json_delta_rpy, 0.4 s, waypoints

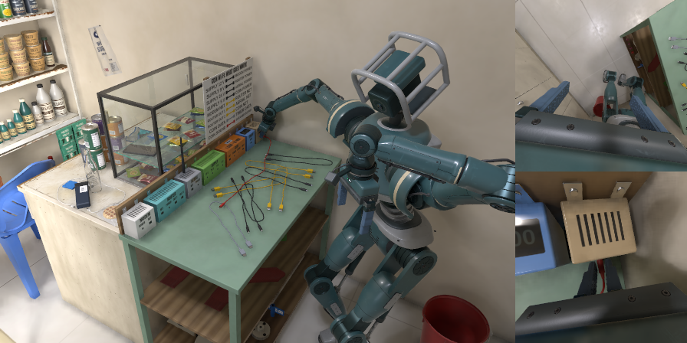R 190 -854 827, 8 -46 -88, -67 -68 29, 16. L 307 281 1174, 0 0 -100, 0 -100 0, 110. Base. Camera 771 980 1800, -25 -81 -53, -96 28 2

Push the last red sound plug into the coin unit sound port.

{"right": {"position": {"x": 0.3, "y": 6.2, "z": 5.9}, "rotation": {"roll": -0.2, "pitch": -0.1, "yaw": 0.1}, "grip": 0.20}, "left": {"position": {"x": 0.0, "y": -0.1, "z": 0.1}}, "base": {"forward": -0.1, "left": 0.1, "turn_left": 0.0}}
